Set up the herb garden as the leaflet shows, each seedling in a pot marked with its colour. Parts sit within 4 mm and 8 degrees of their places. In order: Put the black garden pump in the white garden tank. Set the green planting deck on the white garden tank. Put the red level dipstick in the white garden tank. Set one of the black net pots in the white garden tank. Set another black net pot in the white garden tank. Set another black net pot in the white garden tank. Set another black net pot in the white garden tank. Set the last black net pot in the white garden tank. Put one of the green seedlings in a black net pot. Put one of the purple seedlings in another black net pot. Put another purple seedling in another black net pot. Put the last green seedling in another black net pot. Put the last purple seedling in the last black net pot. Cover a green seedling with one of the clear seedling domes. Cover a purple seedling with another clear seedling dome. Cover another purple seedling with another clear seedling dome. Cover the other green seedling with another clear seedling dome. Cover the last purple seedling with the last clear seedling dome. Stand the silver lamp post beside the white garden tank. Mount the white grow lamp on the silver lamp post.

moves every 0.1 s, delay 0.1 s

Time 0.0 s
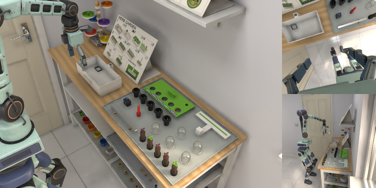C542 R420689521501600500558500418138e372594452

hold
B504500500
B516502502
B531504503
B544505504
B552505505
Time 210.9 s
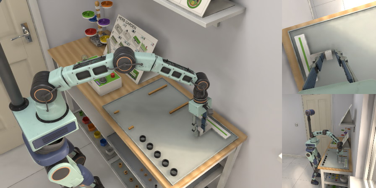C542 R572753469511598486420500440046e482656478

R500500500500500500460
R500500500500500500460
R500500500500500500462
hold
hold
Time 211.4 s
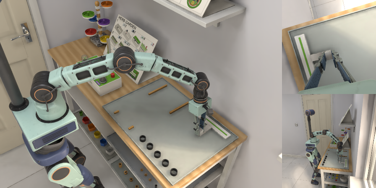C542 R572753469511598486420500440022e482656478

hold
hold
R498489502500498500500
R495478505500494501500
R489472512500489500500
R483474518500484500500
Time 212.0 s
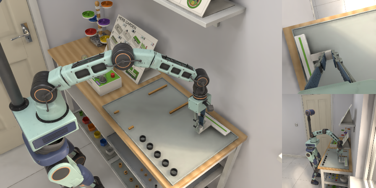C542 R568744473512598488428500430022e479648478

R478474523500482500500
R476476524500482500500
R476478525500481501500
R476480525500481501500
R476481526500482501500
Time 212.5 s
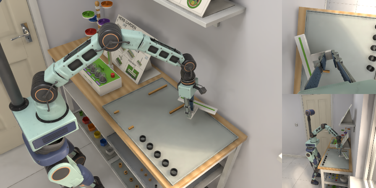C542 R555732486516598492457500410022e466629482

R475481527501481501500e479475497
R475481526501481500500e479477495
R475482526501481500500e479478497
R474482527500481501500e480481498
R475482527500482501500
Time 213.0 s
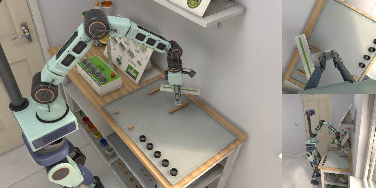C542 R543723500518598498489500401022e454616481

R475483527500482501500
R474484527501481500500
R474484528501481500500
R474484527501482501500
R474484528500481501500
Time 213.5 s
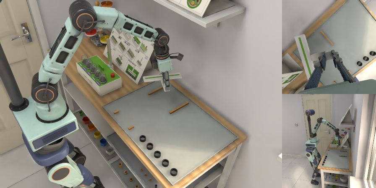C542 R528714514517598504525500403022e444608480

R475484527500481501500
R474484527501481501500
R474485527501482501500
R474486528500482500500
R474486529500481500500
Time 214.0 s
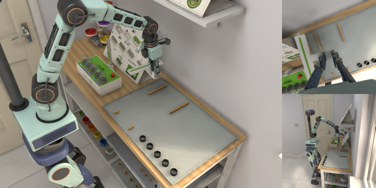C542 R514706530515598509558499418022e435603480

R473486528501481501500
R474486527501481501500
R474486528501481500500
R473486528500481500500
R473487528500482501500
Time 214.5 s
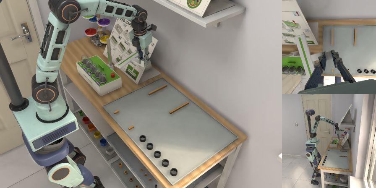C542 R497697546510599514585499447022e429600480

R473487528501482501500
R473487528501481501500
R473487529500481500500
R474488529500481500500
R473489529501481501500
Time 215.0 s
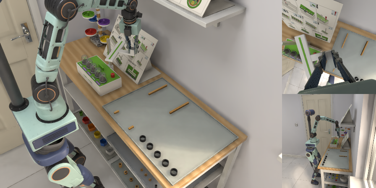C542 R484691560505599516597499477022e427600483

R473489528501481501500
R473490528500481501500
R472491529500481501500
R472491529501481500500
R473492528501482500500
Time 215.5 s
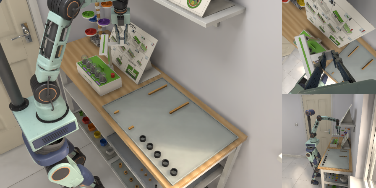C542 R468686576498599517599499514022e428602488

R472493528500482501500
R472495530500481501500
R472496529501481500500
R473498528501482500500
R475501525500484500500
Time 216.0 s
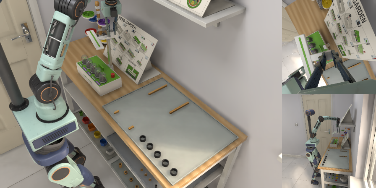C542 R453683591492599515588499548022e431606498

R481503520500487501500
R487503513501491501500
R494501506
R499500502500499500500
hold
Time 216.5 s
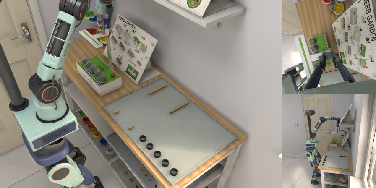C542 R447684598490599514580500560022e433610503

R500500500
R500500499
R503501495
R506503491
R506504490
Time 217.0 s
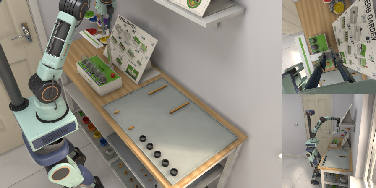C542 R448685596490599514580500560022e433609502

R505505491e505498493
R504506495e505500495
R503506497
R500506499
R499506500
